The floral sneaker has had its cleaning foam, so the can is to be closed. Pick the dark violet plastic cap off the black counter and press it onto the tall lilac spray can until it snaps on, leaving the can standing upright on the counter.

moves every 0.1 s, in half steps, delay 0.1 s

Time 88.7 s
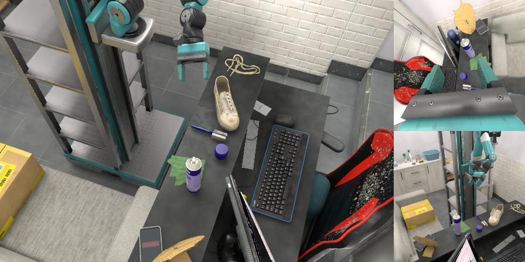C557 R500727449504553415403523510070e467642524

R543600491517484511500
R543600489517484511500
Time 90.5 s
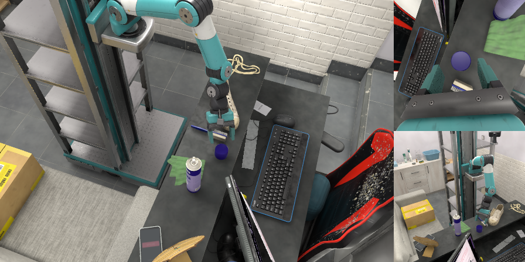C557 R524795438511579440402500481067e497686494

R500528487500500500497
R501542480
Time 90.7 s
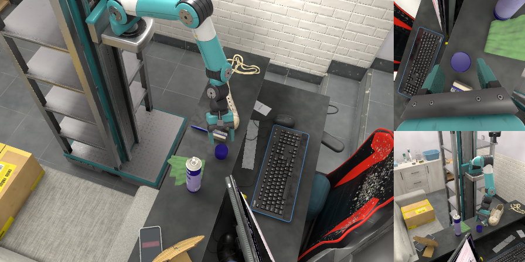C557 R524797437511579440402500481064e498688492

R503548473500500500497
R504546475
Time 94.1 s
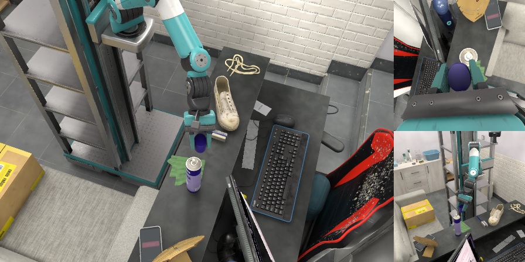C557 R503751405505579439400500492040e471663488

R485508469500500500497
R478520457500500500497
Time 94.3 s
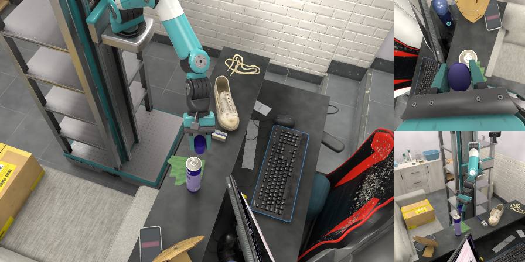C557 R502752403505579439400500492040e470663487

R478534457500500500497
R485540469500500500497
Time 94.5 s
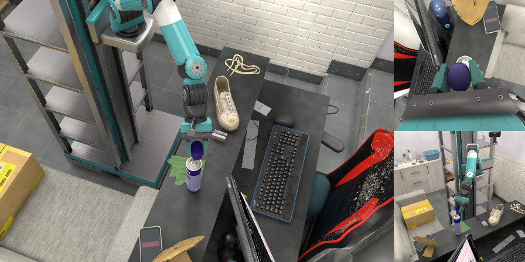C557 R499756397505579439400500492039e469668482

R492538484
R496530495
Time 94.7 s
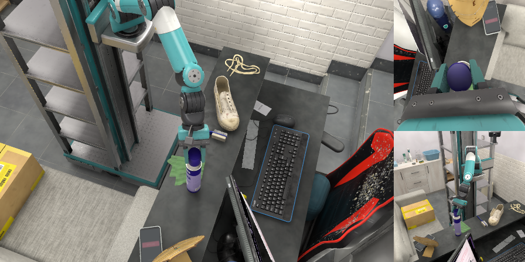C557 R498760396505579440400500492043e469671480

R497522499500500500497
R500510500
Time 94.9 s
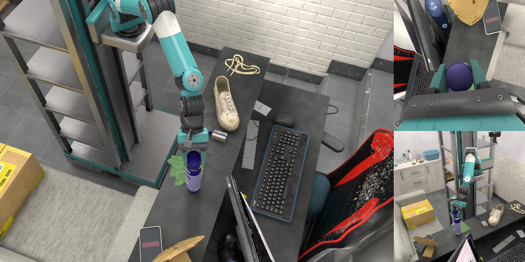C557 R498762395505579439400500492046e469672479

R502504499500500500497
hold
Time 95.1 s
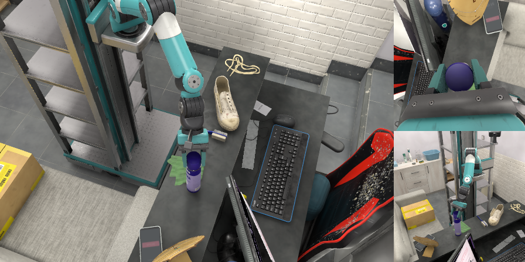C557 R498763395505580440400500492048e470672479

hold
R500500500500500500497
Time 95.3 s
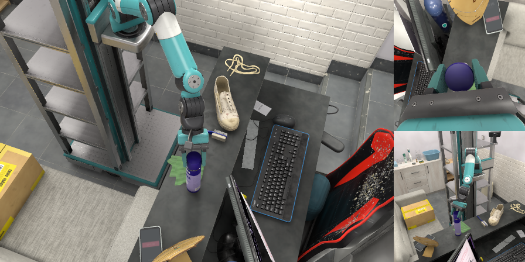C557 R498763395505580440400500492050e470672479

hold
hold
R500500500500500500490
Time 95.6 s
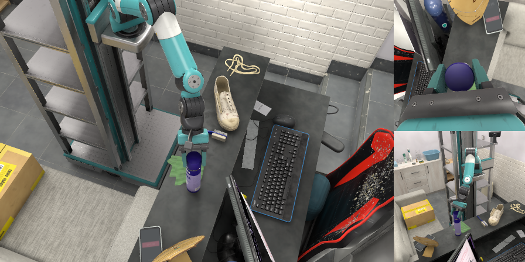C557 R498763395505580440400500492051e470672479

hold
R500502500
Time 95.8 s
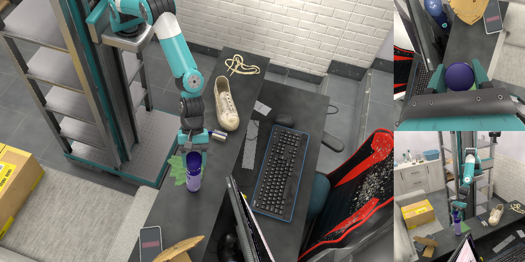C557 R498763395505580440400500492051e470672479

R500506500
R500508500
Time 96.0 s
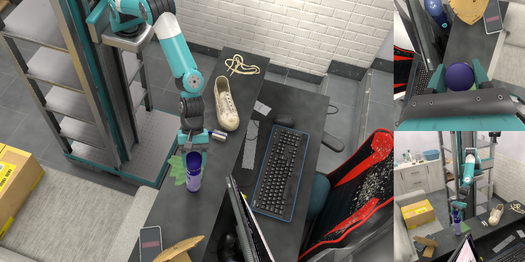C557 R498763395505580440400500492051e470672479

R500512500
R500516500500500500500
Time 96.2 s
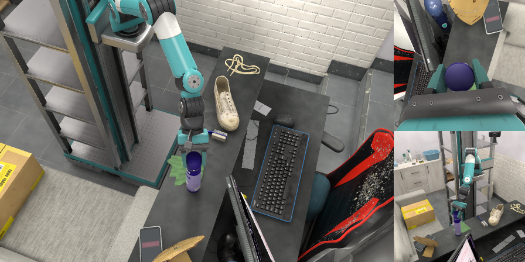C557 R498763395505579439400500492051e470672478

R500520500
R500520500
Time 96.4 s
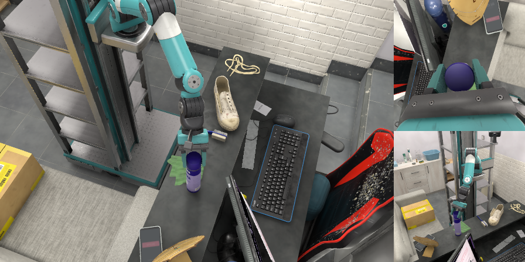C557 R498763395505579439400500492051e470673478

R500522500
R500524500
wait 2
R500516500
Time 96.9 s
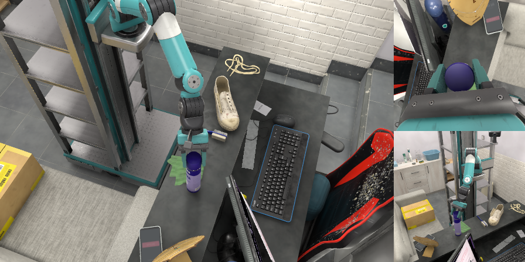C557 R498763395505579439400500492051e470673478

R500510500
R500504500
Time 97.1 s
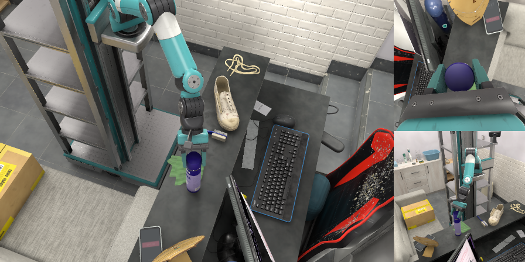C557 R498763395505579439400500492051e470673478

R500496500
R500492500
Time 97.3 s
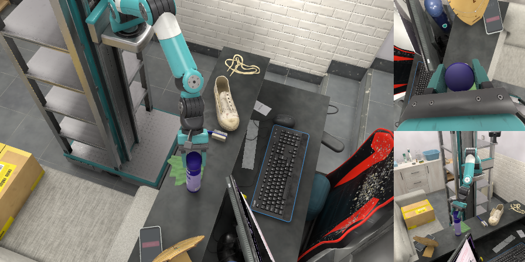C557 R498763395505579439400500492051e470673479

R500490500
hold
